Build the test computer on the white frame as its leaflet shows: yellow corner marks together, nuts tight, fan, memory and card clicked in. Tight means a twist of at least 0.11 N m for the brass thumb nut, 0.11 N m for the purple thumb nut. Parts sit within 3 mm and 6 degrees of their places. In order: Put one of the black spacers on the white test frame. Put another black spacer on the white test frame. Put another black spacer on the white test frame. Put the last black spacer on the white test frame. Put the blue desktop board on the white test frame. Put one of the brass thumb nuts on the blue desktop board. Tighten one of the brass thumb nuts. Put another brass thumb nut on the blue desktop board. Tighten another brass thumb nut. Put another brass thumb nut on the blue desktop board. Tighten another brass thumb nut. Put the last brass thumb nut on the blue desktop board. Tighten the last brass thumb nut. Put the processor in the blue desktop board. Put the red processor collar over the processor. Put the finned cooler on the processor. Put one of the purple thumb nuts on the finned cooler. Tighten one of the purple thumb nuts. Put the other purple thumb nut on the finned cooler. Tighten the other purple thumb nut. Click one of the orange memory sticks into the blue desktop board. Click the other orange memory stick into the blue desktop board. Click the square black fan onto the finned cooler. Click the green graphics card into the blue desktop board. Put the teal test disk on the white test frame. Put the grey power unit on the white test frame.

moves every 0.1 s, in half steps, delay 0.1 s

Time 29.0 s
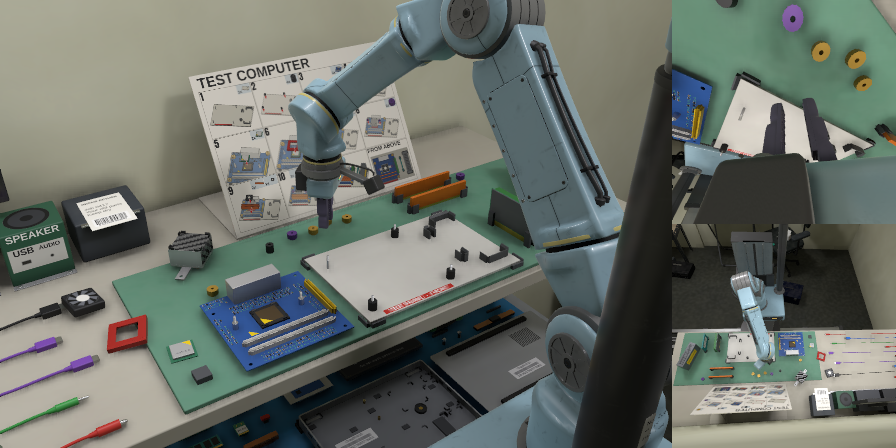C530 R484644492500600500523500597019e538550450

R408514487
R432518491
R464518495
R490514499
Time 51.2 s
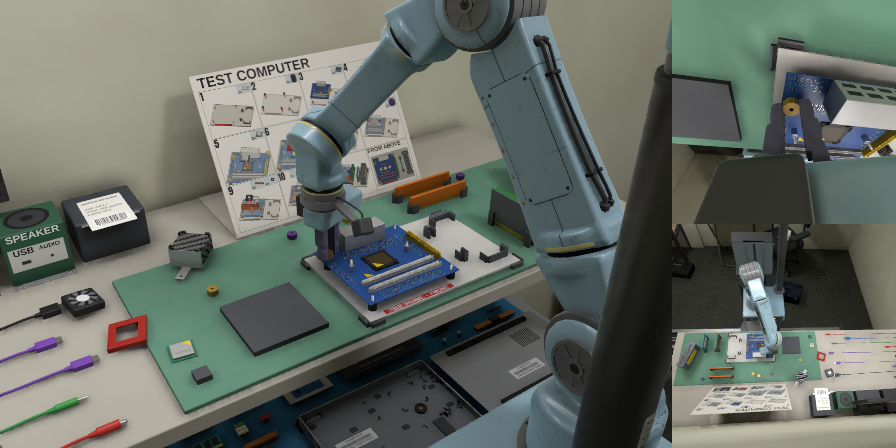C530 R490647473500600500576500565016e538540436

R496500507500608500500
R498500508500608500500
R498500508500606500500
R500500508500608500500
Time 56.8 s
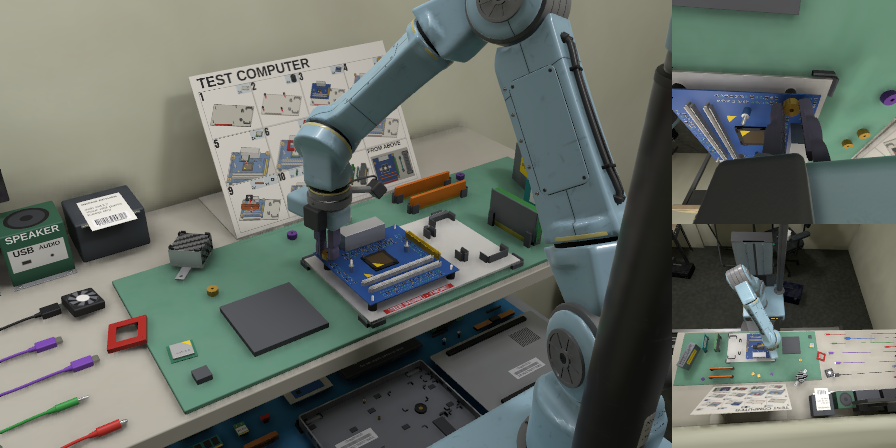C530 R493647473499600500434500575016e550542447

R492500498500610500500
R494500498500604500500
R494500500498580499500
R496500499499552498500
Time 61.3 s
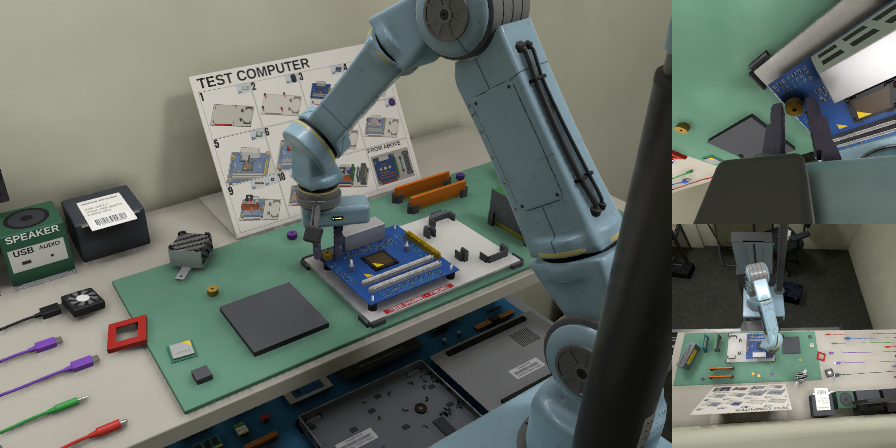C530 R489647474500600500597500526022e536541434

R506500491500392500500e527500522
R508500494500394500500
R511500497500392500500
R511500497500392500500
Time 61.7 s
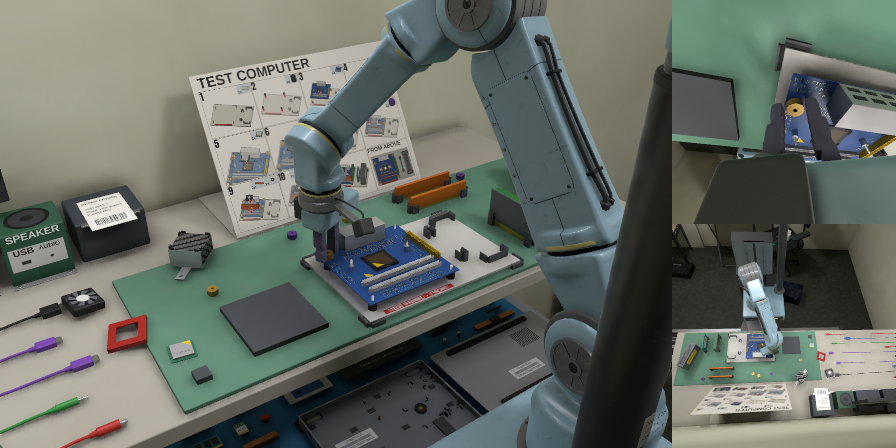C530 R491647472499600500538500593022e543541441

R511500499500390500500
R510500503500390500500
R509500504500392500500
R509500504500394500500
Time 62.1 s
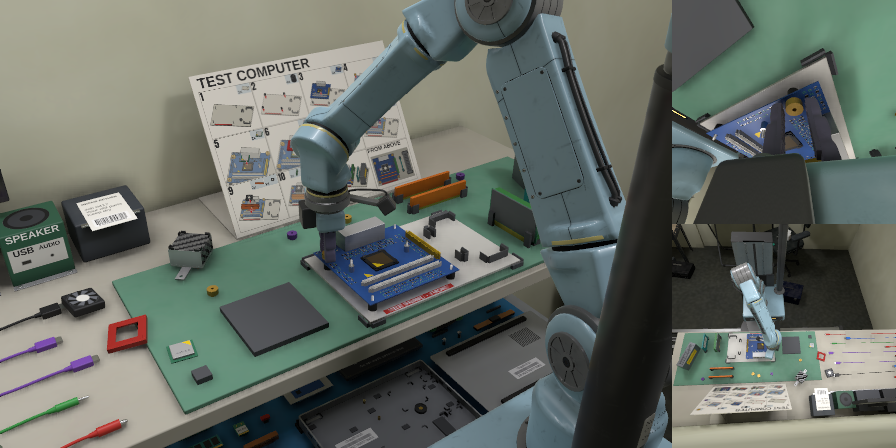C530 R493647472500600500465500594022e548542444

R509500506500392500500
R506500510500394500500
R503500511500394500500e530518537
R501500511500394500500e528520536
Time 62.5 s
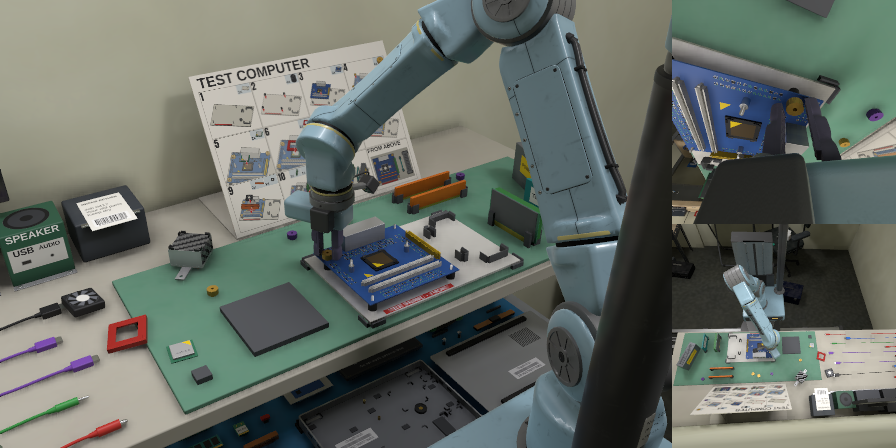C530 R494647474500600500407500538022e554544450

R499502510500398500500
R496502507498410499500
R497500505498428499489
R496500501500460500500
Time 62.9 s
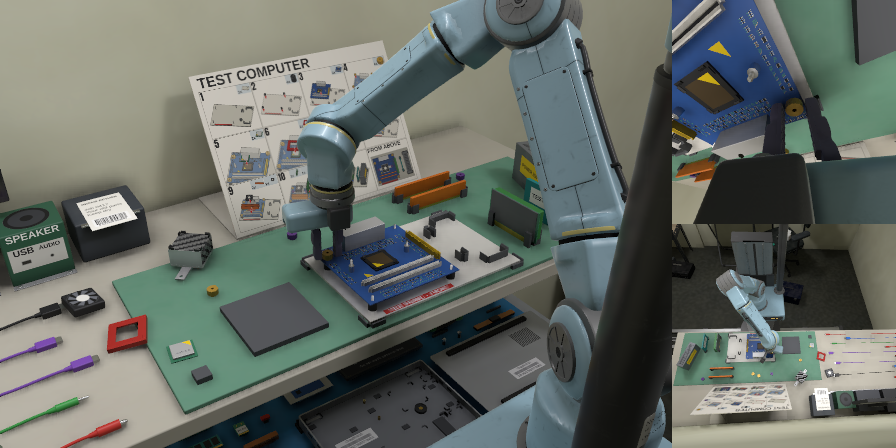C530 R494647476499600499410499457022e559549458

R496500499500490500500
R501500498500524500500
R501500496500554500500
R502500494500580500500
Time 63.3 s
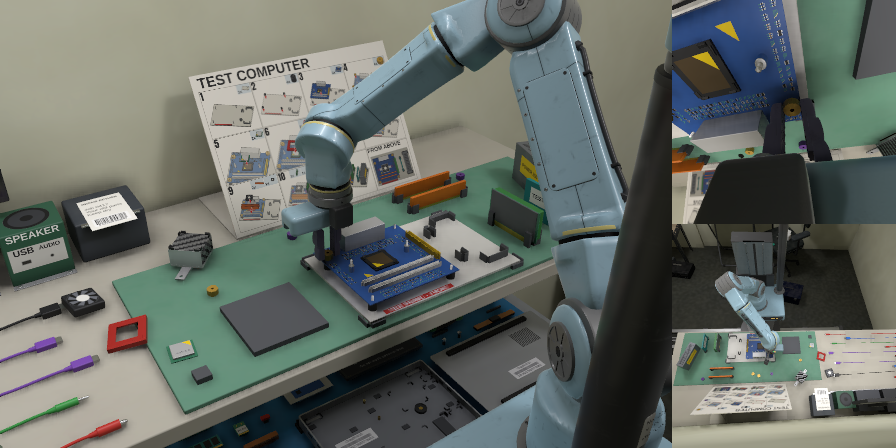C530 R494647476499600500411499454017e559549458

R502500494500594500490
R500500492500602500500
R498500491500606500500
R498500493500608500500
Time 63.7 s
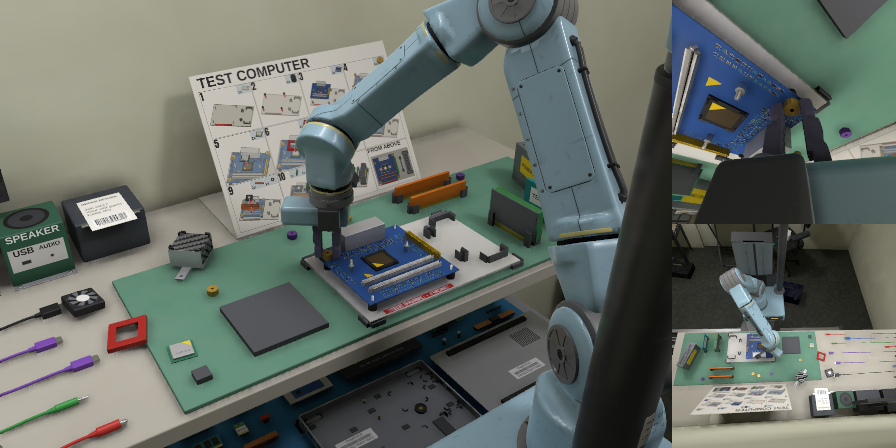C530 R494647474499600499405499531016e553544451

R496500493500606500500
R495500495501608498500
R493500496501608498500
R492500498500610500500
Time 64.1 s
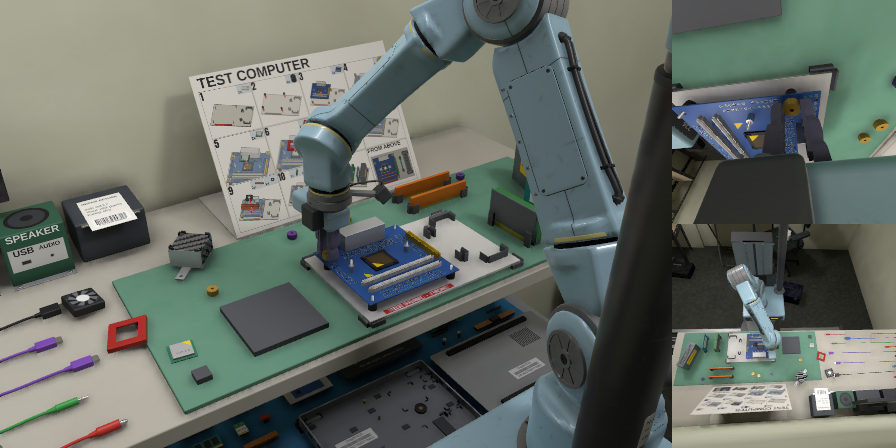C530 R493647473499600500459500591016e547542444

R492500500500606500500
R492500500500606500500
R491500502500608500500
R493500504500608500500
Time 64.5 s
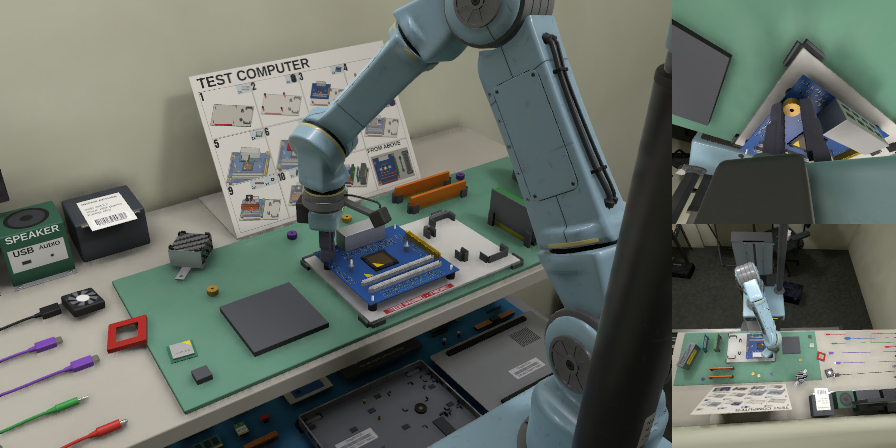C530 R491647473499600500540500592016e542541439

R495500505500608500500
R494500507500608500500
R496500507498608499500
R498500508498610499500
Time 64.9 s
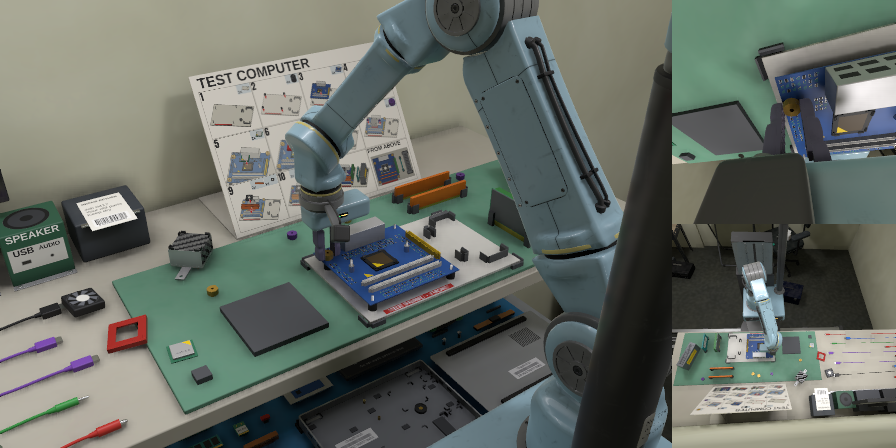C530 R490648474499600501594500533016e536541434

R500500508500610500500e481502485
R500500508500606500500
R502500507500608500500
R504500507500610500500
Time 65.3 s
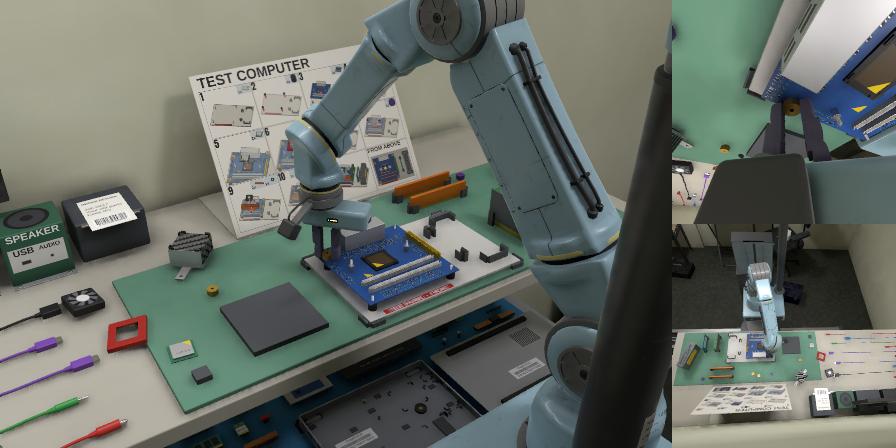C530 R490648476500600500588500452016e531541431

R505500505500610500500
R507500504500608500500
R508500502500606500500
R506500502500592500500
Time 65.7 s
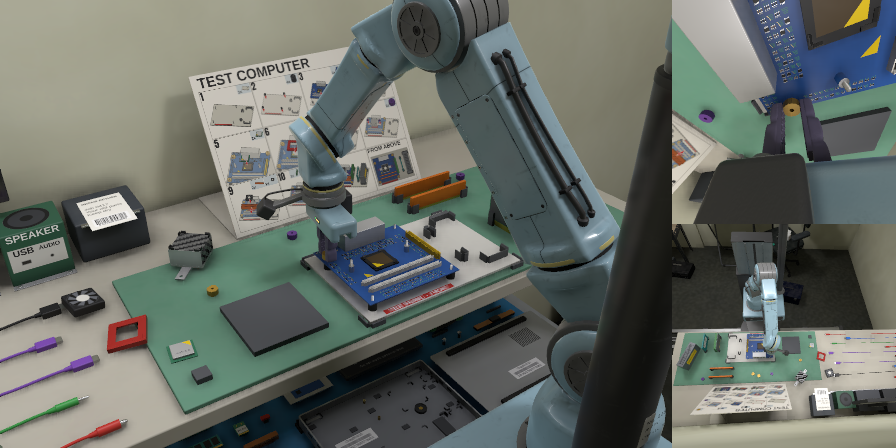C530 R491647477500600501524501403016e526542426

R506500500500576500500
R502500501500544500500
R500500500500514500500
R500500500
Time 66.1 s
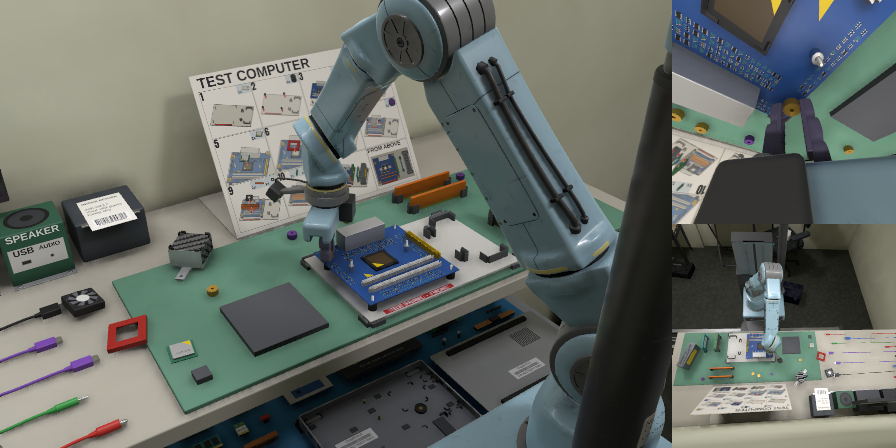C530 R492647477500600501477501403016e523542423

hold
R500500500500500500510
R499500502500500500506
R499500502500498500500
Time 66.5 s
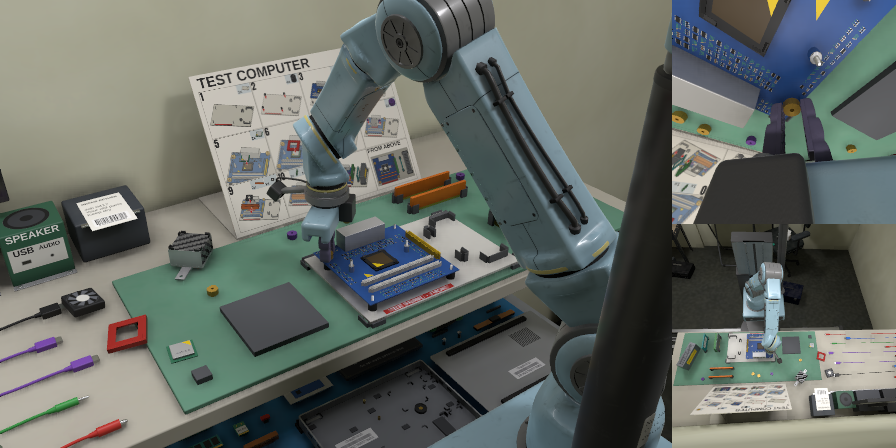C530 R492647477500600501477501403022e523542423

R499500504500478500500
R497500503500450500500
R493500502500422500500
R492500498500402500500
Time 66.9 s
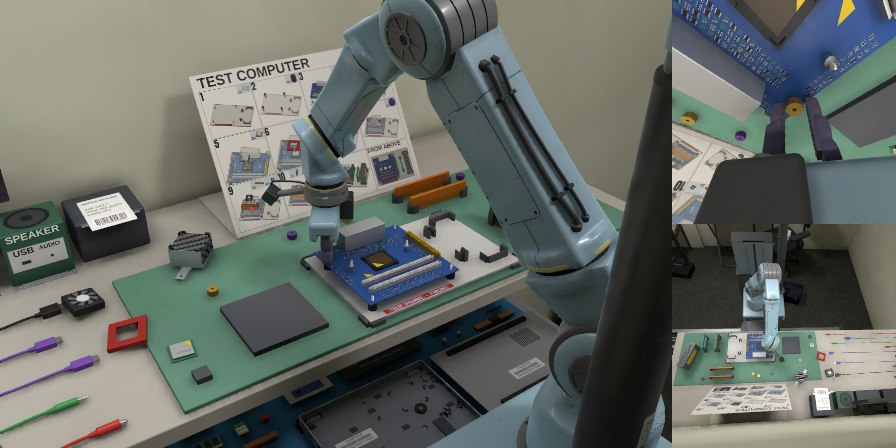C530 R491647478500600501512501401022e526542426

R491500496500394500500
R491500496500390500500
R491500494500390500500
R494500492500392500500
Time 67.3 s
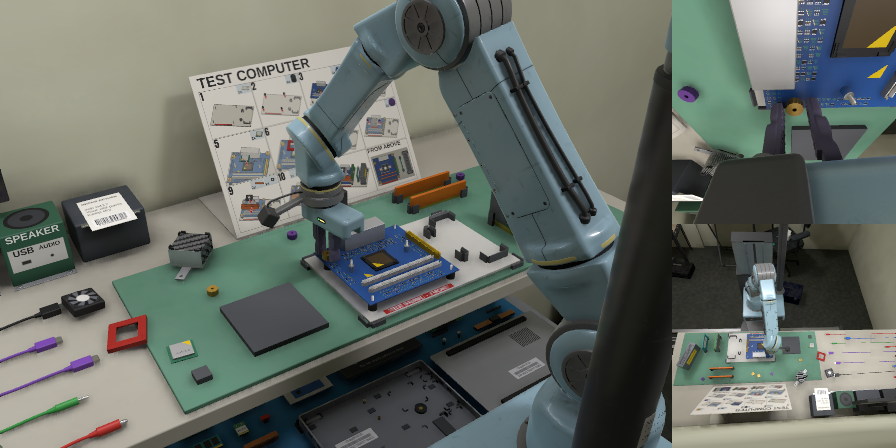C530 R490648477500600501582501442022e530541430

R496500491500394500500e527498524
R499500489500392500500
R503500490500392500500
R503500488500392500500
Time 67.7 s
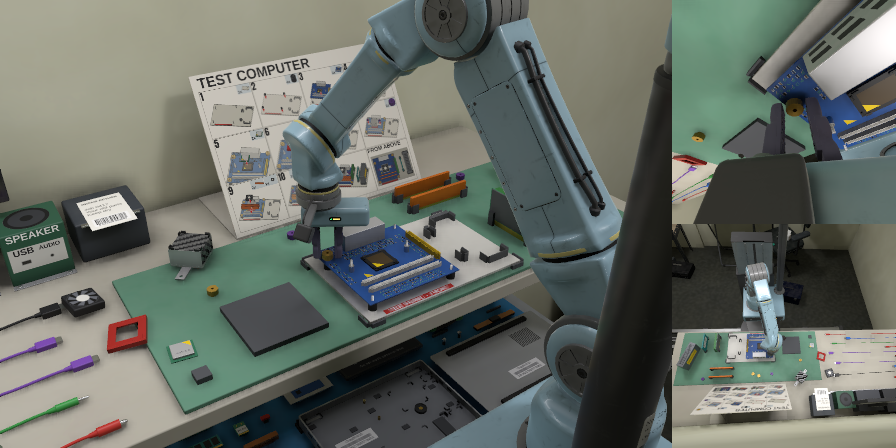C530 R489648475499600500599500511022e535541434

R504500491500392500500
R506500493500394500500
R508500494500392500500
R510500494500392500500
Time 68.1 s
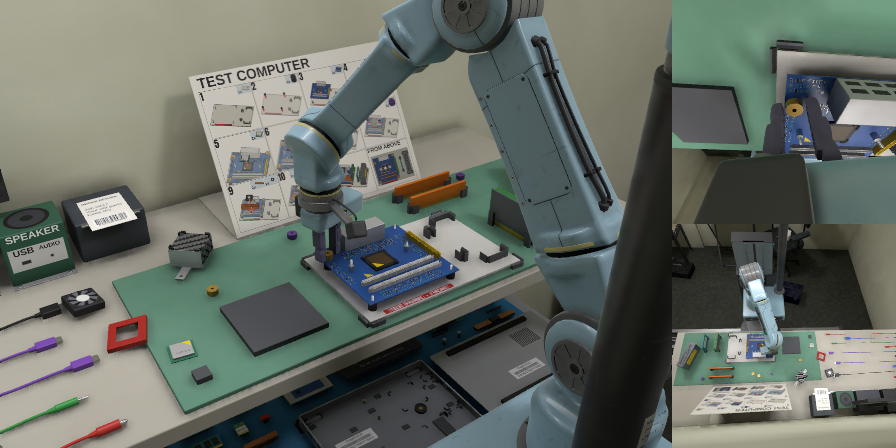C530 R490648473500600500559500581022e540541438

R511500497500392500500
R511500499500394500500
R510500501500390500500e532506529
R509500504500392500500
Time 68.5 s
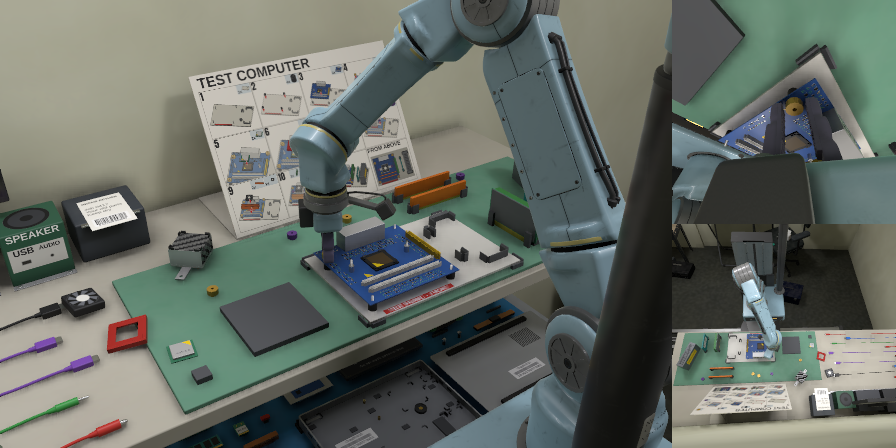C530 R493647472500600500470500595022e548542444

R509500506500392500500
R507500506500394500500
R506502508499390502500
R505502512499390502500
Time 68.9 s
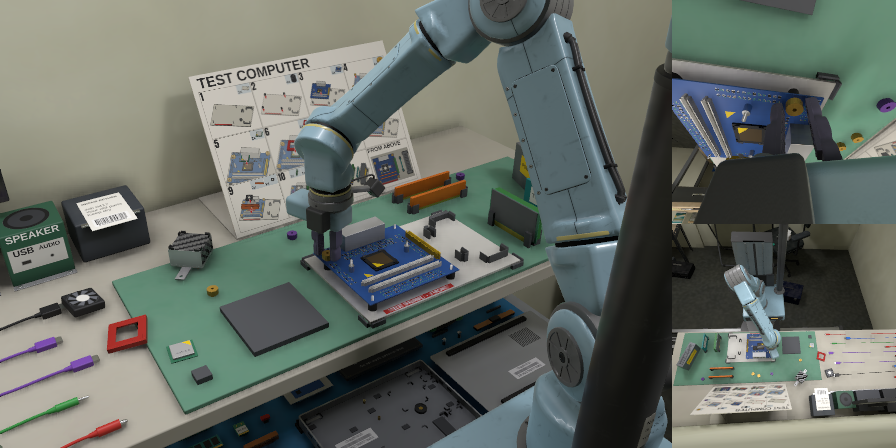C530 R494648474499600500409499542022e554544450

R503500511500394500500
R499500510500396500500
R498500508500410500500
R497500505500426500489
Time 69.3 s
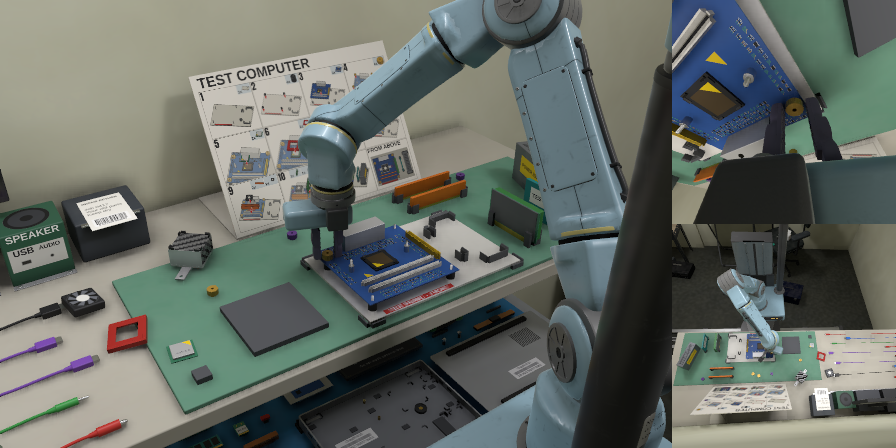C530 R494647476499600500406499466022e558548456

R495500503500454500500
R496500501
R500500500500516500500e500502500
R501500498500546500500
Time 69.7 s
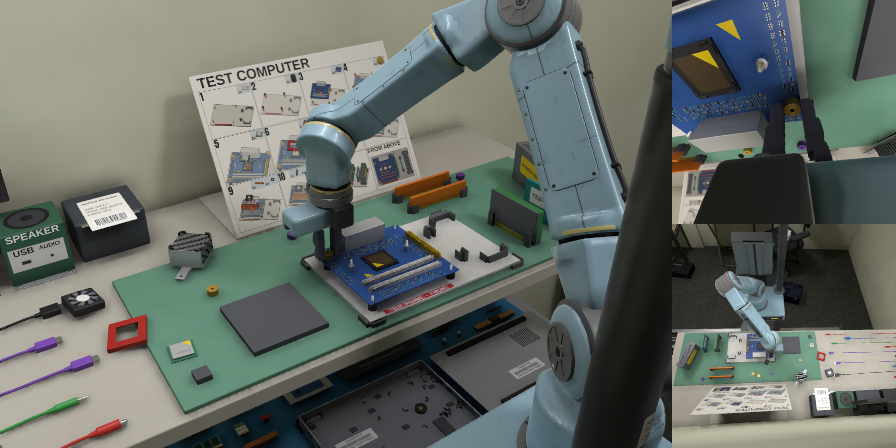C530 R494648476499600500412499452017e559549458

R502500494500574500500
R502500494500596500492
R500500494500602500500
R500500494501606498500
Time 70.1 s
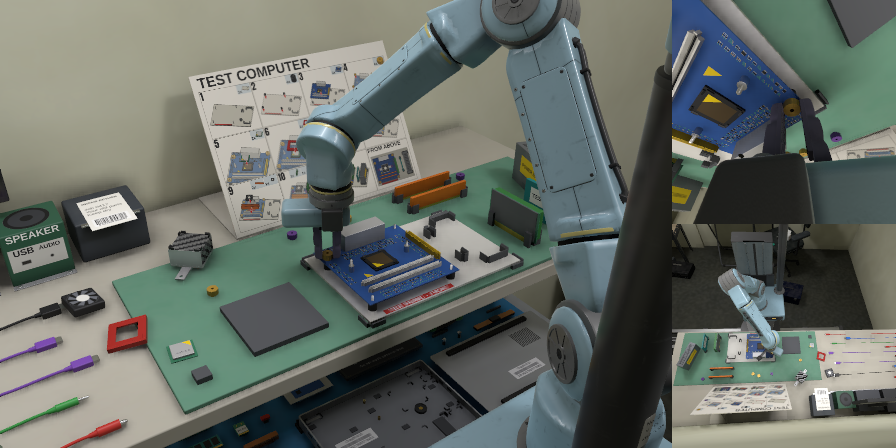C530 R494648474499600499402499517016e555546453

R498500493500606500500
R496500493500608500500
R495500495500610500500
R493500496501606498500
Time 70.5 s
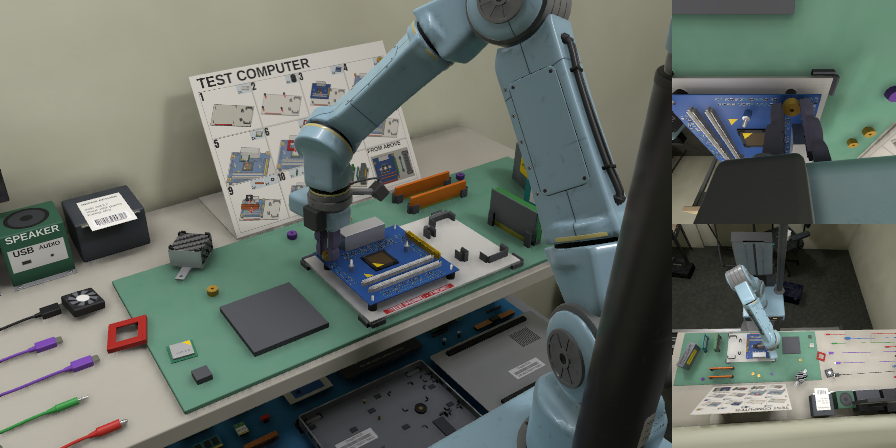C530 R493648473499600500447499585016e550543446

R492500498501606498500
R492500498500610500500
R492500500500606500500
R491500502500608500500
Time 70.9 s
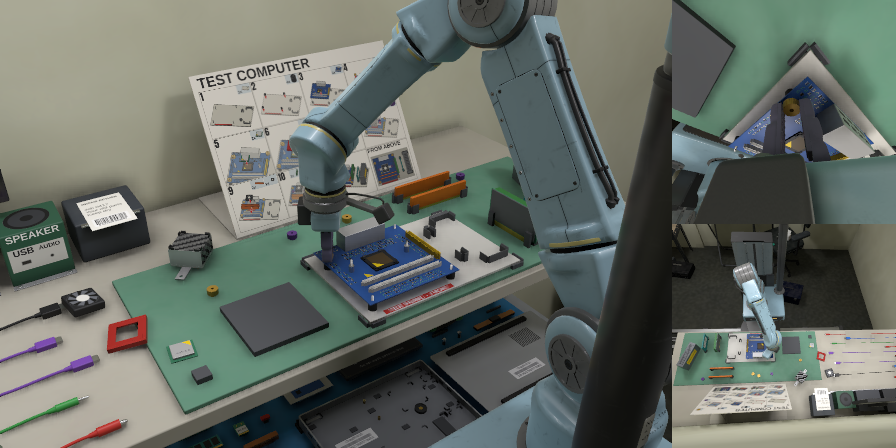C530 R491648473499600500526500597016e544541441

R493500504500608500500
R493500504500610500500
R494500507500610500500
R496500507500606500500
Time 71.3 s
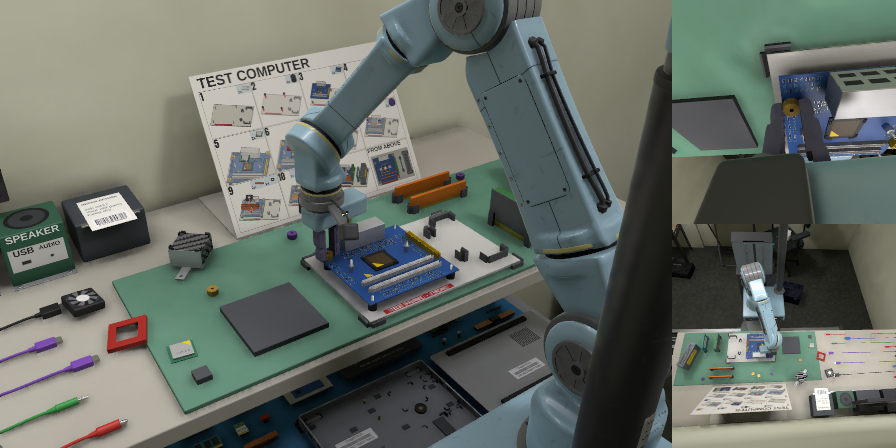C530 R490648474500600500584500554016e539541437

R498500508500608500500
R498500508500608500500
R500500508500608500500
R502500507500608500500
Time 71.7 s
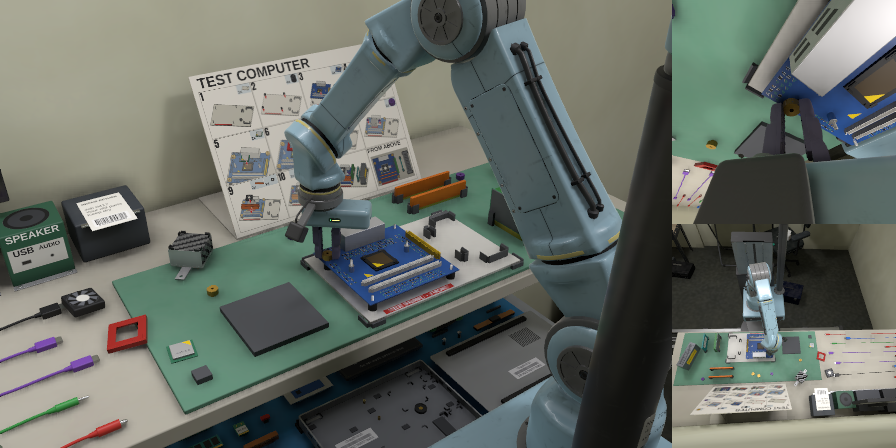C530 R490648476500600501594500465016e532541431

R504500507500608500500e483502485
R505500505499608502500
R505500505499608502500
R507500504500610500500
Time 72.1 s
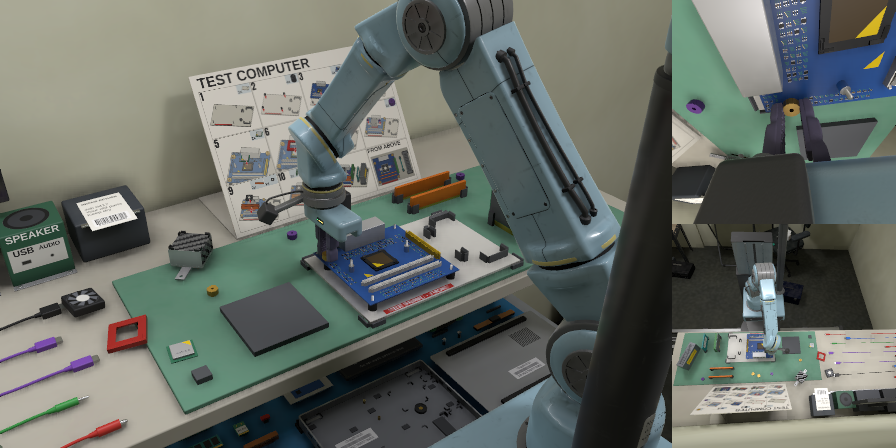C530 R491648477500600500547501412016e529541429

R506500502500598500500
R506500502500578500500
R504500501500550500500
R502500501500522500500
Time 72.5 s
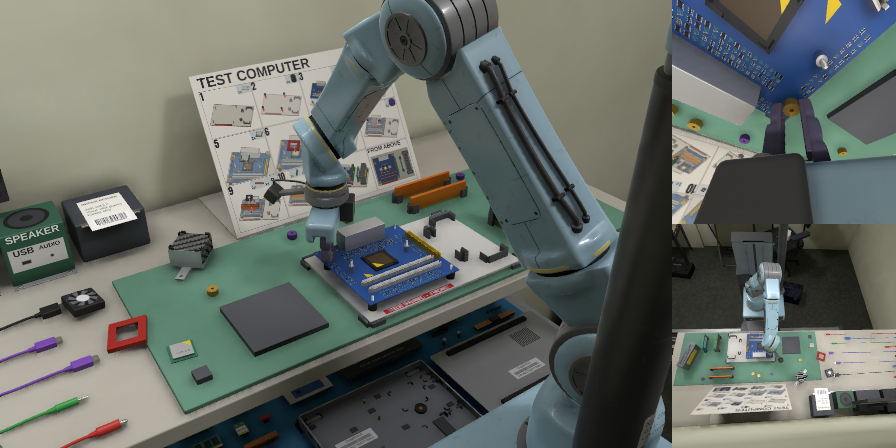C530 R492648477500600501482501402016e525542424

hold
hold
R499500502500498500510
R501500504500494500506
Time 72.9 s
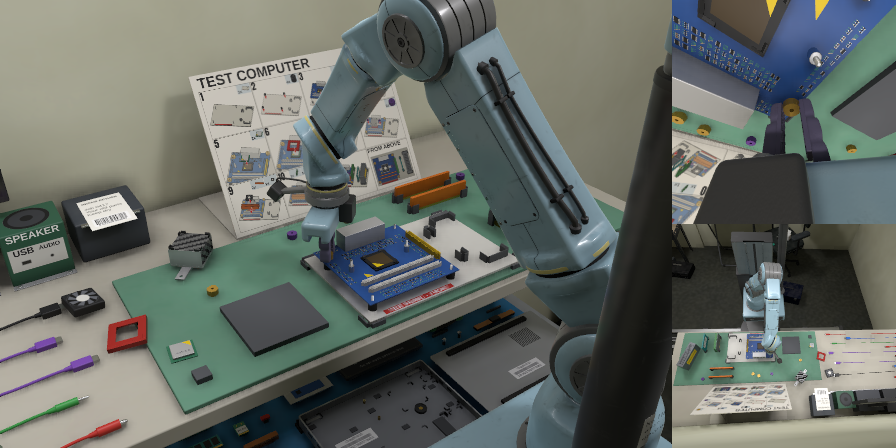C530 R492648477500600501477501403017e524542424

R499500504500472500500
R495500503500444500500
R492500500500418500500
R490500497500400500500
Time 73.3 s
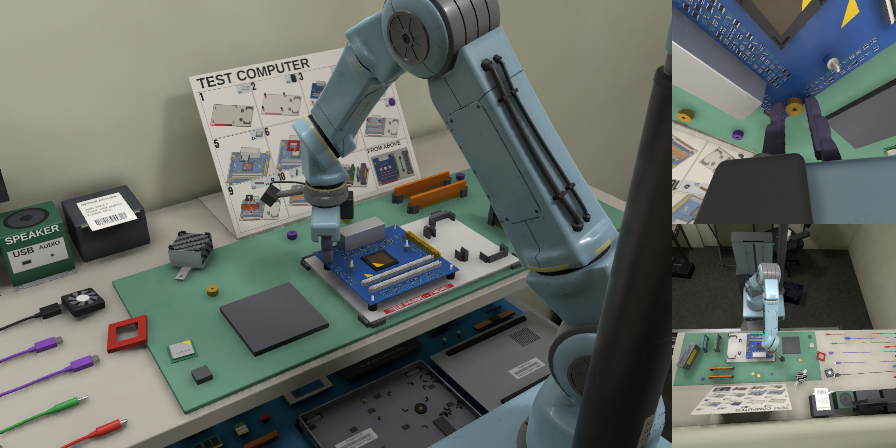C530 R491648478500600501516501401022e526542426

R491500496500392500500
R493500496500392500500
R493500494500388500500
R494500490500392500500
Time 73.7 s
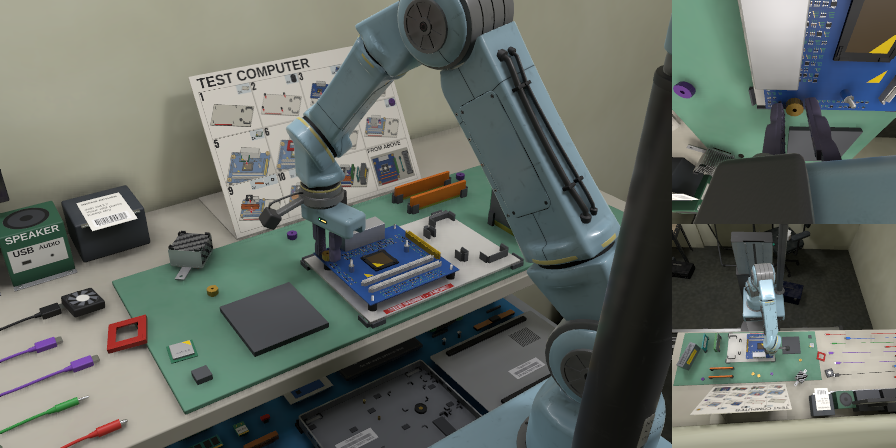C530 R490648477500600500584500446022e531541431

R497500489500390500500
R499500489500390500500e527498524
R501500490500392500500e529498524
R503500490500390500500
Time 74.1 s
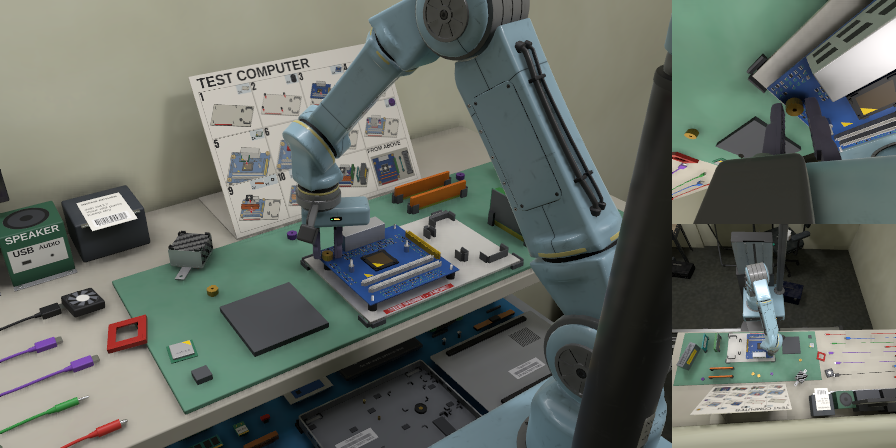C530 R489648475500600500599500517022e535541434

R504500491500392500500
R508500492500390500500
R510500494500390500500
R510500494500392500500
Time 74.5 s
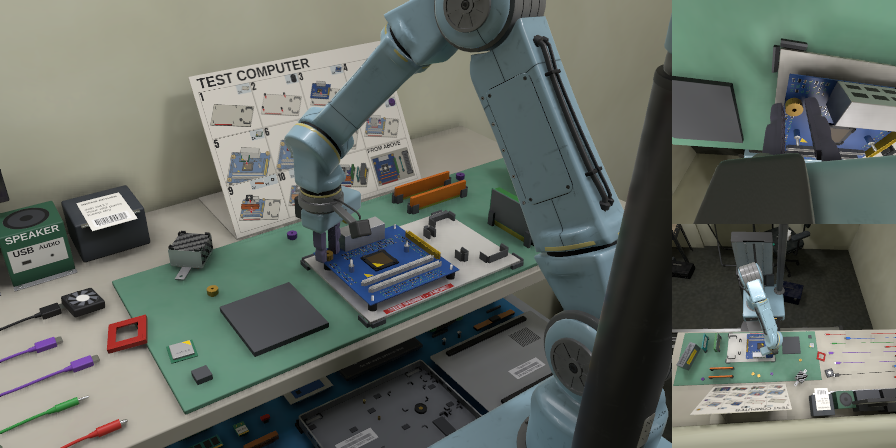C530 R490648473500600500553500585022e541541439

R509500496500390500500
R510500501500390500500
R512500503500390500500
R511500505499390502500
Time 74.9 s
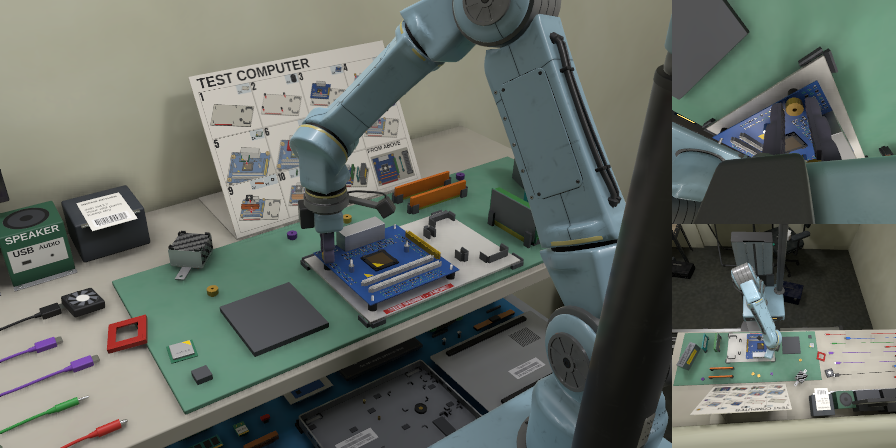C530 R493648472500600500463500593022e548542445

R509500506499390502500e533512533
R506502508500392500500e531514533
R502502507500410500500e522514526
R500500506500430500489
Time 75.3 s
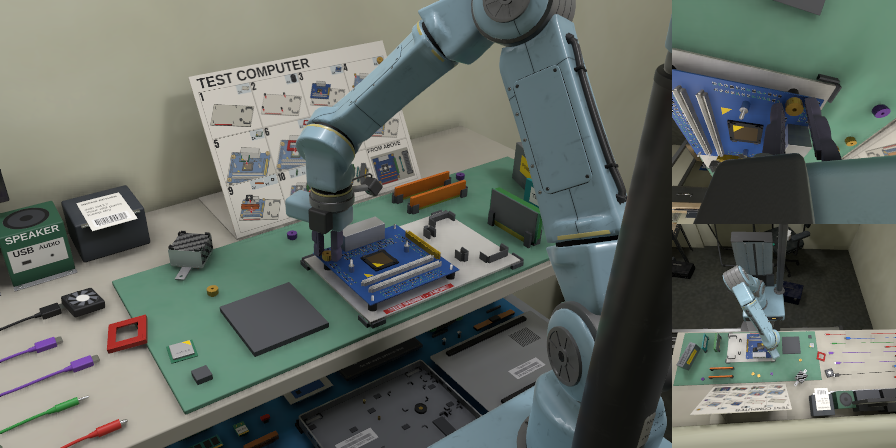C530 R494648474499600500408499540022e554545451

R498500506500462500500
R498500501500492500500
R499500498500526500500
R499500496500558500500
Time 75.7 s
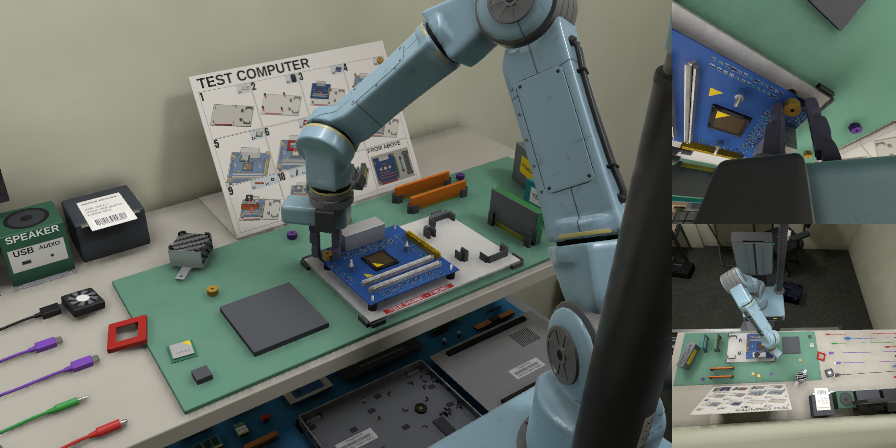C530 R494648474499600500405499531017e555545452

R497500495500586500500
R495500495500602500500
R493500494500610500493
R493500496500612500500
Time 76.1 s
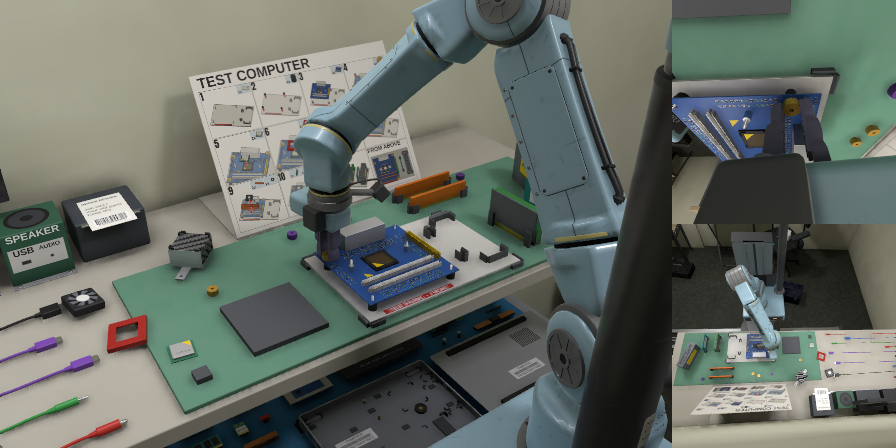C530 R493648473499600500451500587016e549543446

R492500498500612500500
R492500498500610500500
R492500500500610500500
R491500502500612500500
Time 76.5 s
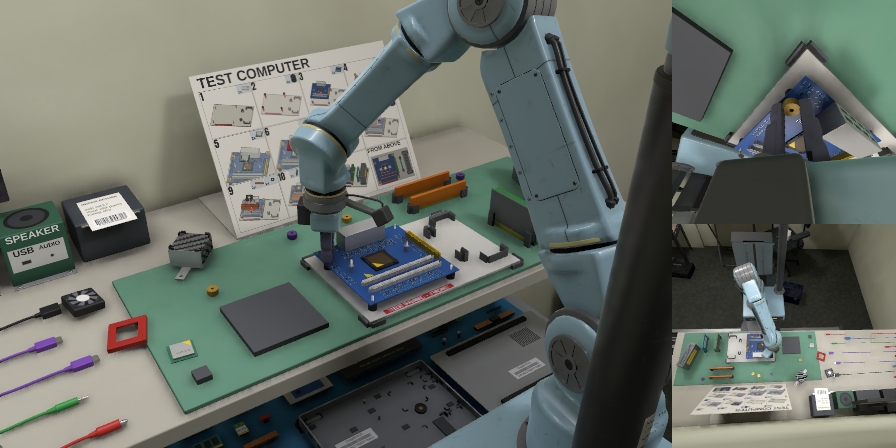C530 R491648473499600500524500597016e545541442

R493500504498608499500
R492500506498608499500
R494500507500610500500
R496500507500606500500
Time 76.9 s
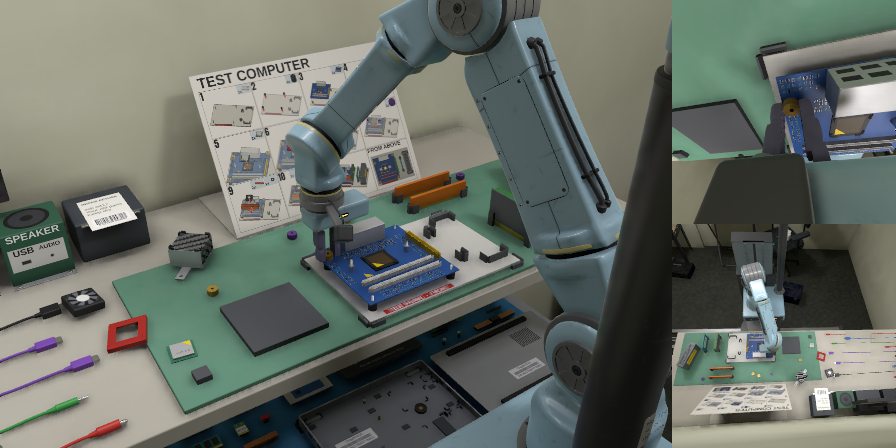C530 R490648474499600500593501538016e537541436

R498500508500594500500
R498498506500574500500
R498498506500554500500
R499498504500542500500
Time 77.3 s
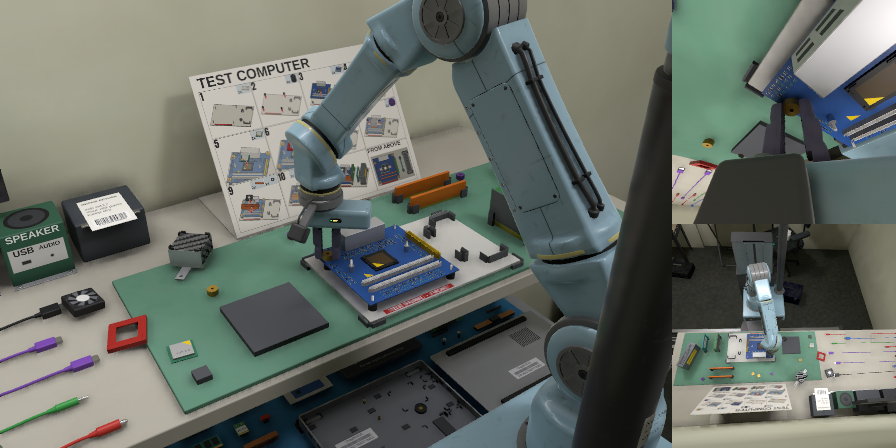C530 R490648475500600500598500479016e533541433

R501498504500538500500
R501498504500538500500
R501498504500538500500
R501498504500538500500
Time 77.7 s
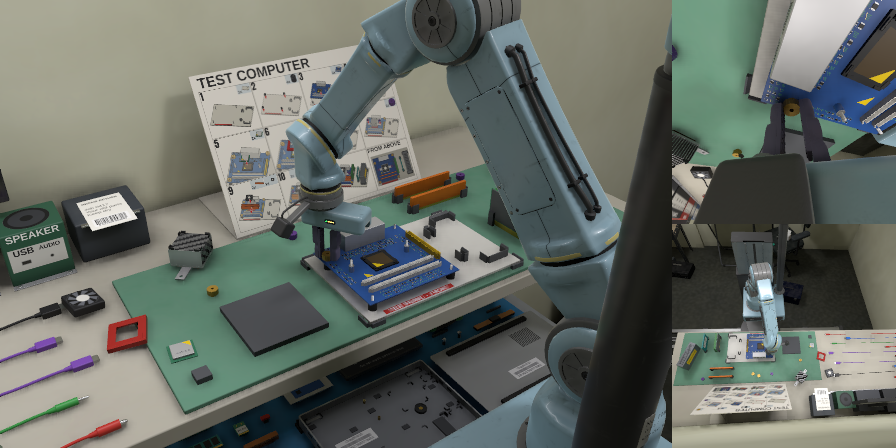C530 R490648476500600500589501454016e532541431

R501498504500536500500
R501498504500536500500e498500499
R501498504500538500500
R501498502500536500500
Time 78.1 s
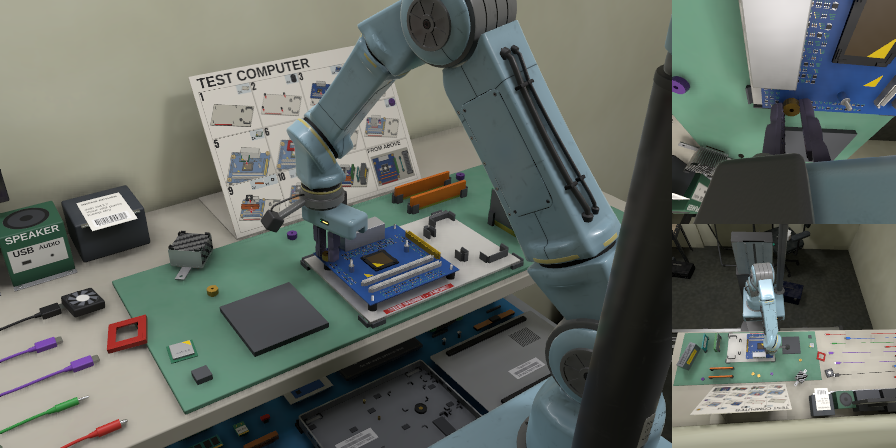C530 R490648476500600500570500428016e530541430

R501498502500526500500
R501498502500518500500
R500500500500494500500
hold
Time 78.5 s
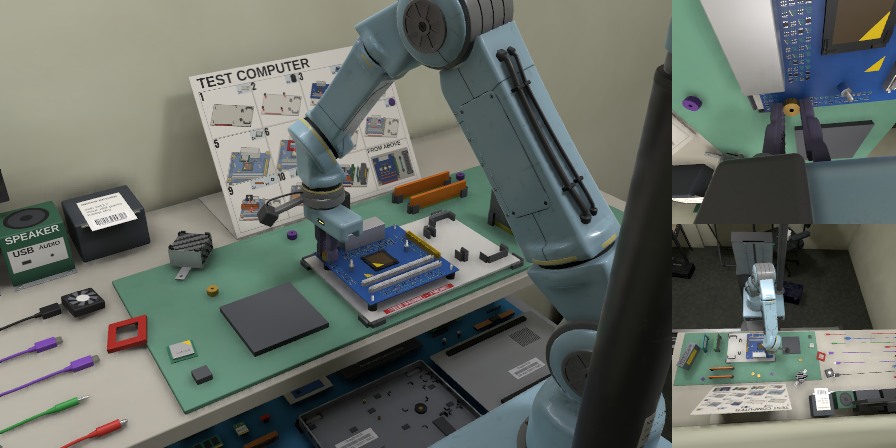C530 R491648477500600500560501420016e530541429

hold
R500500500
hold
R500500500500506500500
R502500501500526500500
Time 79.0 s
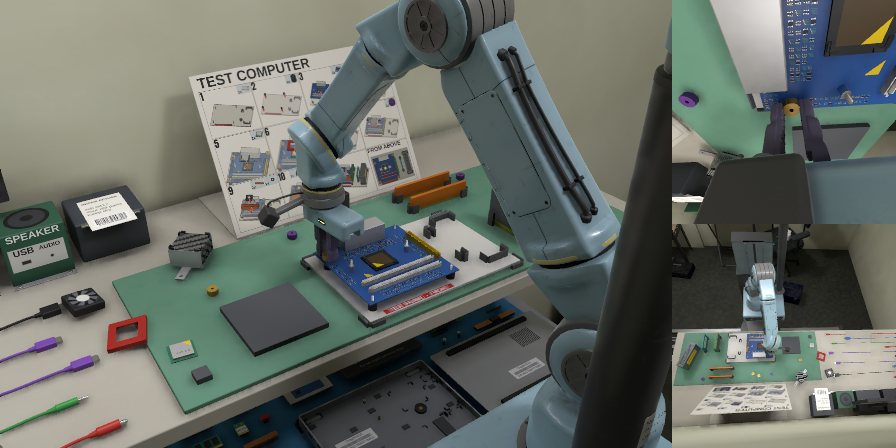C530 R491648476500600500562501422016e530541429

R502500501500532500500
R502500501500518500500
hold
hold
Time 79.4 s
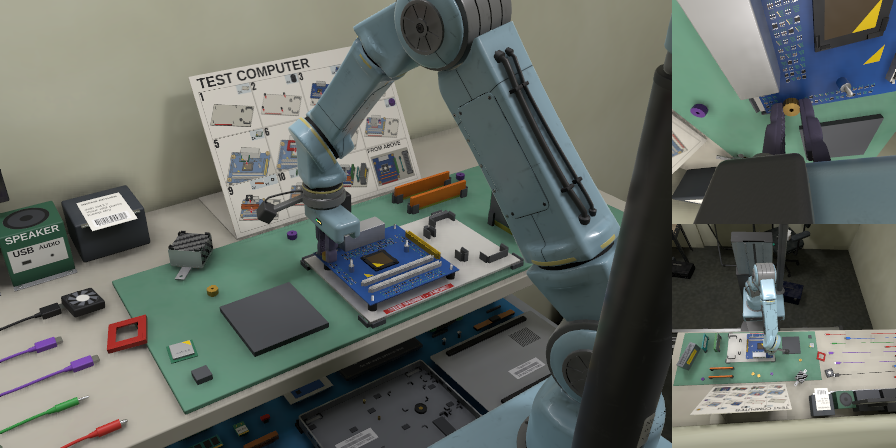C530 R491648477500600501551501414016e529541429

R500500500500502500510
R500500500500502500506
hold
hold
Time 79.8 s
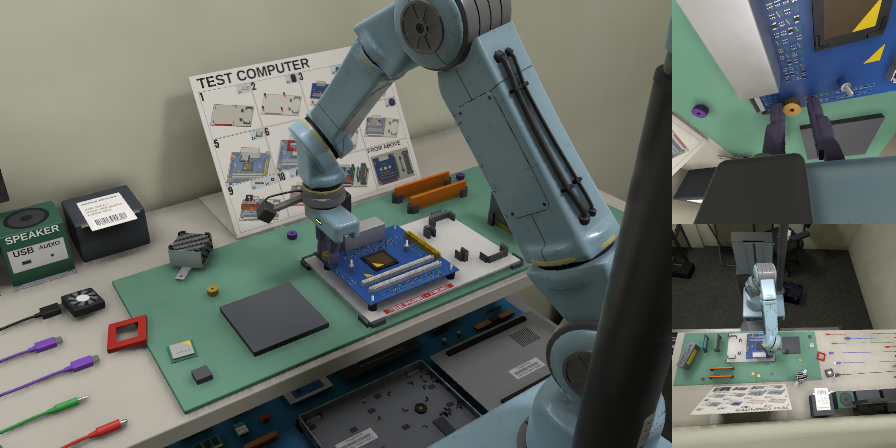C530 R491648477500600501550501413022e529541429

hold
R499500502
hold
R499500502
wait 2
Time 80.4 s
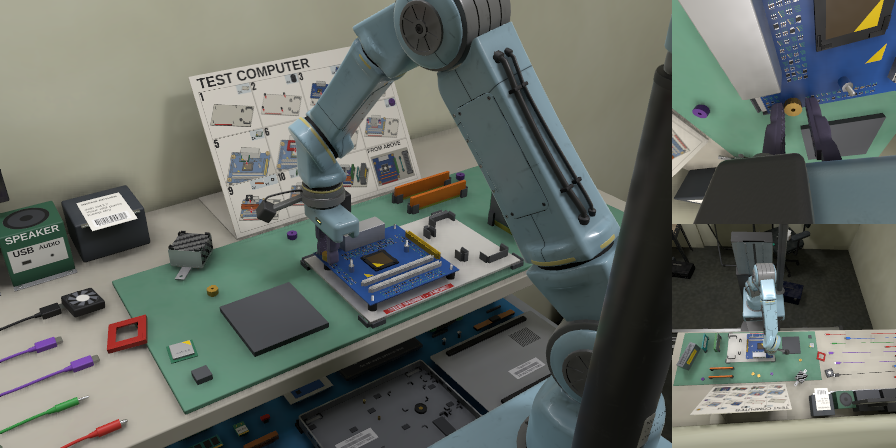C530 R491648477500600501550501413022e529542429

hold
hold
R498500499
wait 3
R500490500
R500480500
